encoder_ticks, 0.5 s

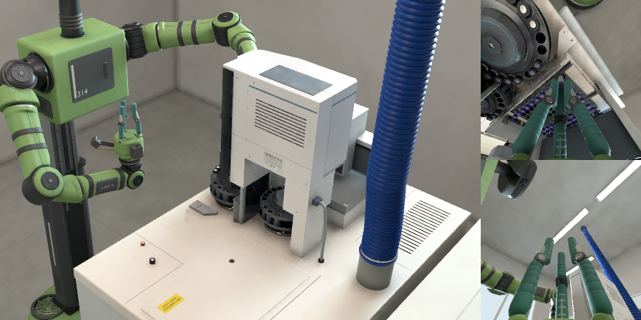R joints 45 21 -96 100 43 102 108, 310 -29 263, 0 0 100, 25 -97 0, 27. L joints 106 40 -113 80 104 -81 111, 551 250 113, 0 0 -100, -97 26 0, 11. Torso joints 865. Camera 1555 -1031 1096, -54 65 -53, 76 65 4
2555,2290,957,3185,2542,3209,3278,27,3255,2506,766,2955,3234,1132,3311,11,865

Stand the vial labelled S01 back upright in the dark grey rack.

2555,2290,957,3184,2542,3209,3279,27,3261,2513,751,3008,3187,1160,3360,0,865
